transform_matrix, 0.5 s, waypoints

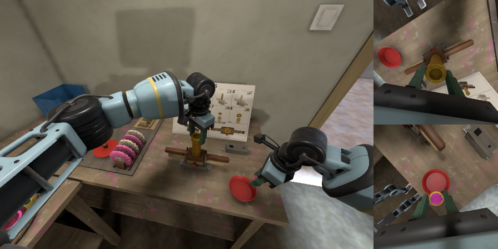R 478 -173 921, 13 22 -97, 86 -51 0, 35. L 580 46 982, 1 -1 -100, 66 75 0, 48. Base. Camera 176 15 1369, 77 14 -63, 18 -98 0
right matrix: 0.490 0.862 0.130 0.478 0.832 -0.507 0.225 -0.173 0.260 -0.002 -0.966 0.921; gripper: 0.035
left matrix: -0.752 0.660 0.005 0.580 0.660 0.752 -0.006 0.046 -0.008 -0.001 -1.000 0.982; gripper: 0.048
base: 0.000 0.000 0.000

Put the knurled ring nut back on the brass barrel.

right gripper: 0.022
left matrix: -0.737 0.676 0.005 0.580 0.676 0.737 -0.007 0.046 -0.008 -0.001 -1.000 0.978; gripper: 0.063
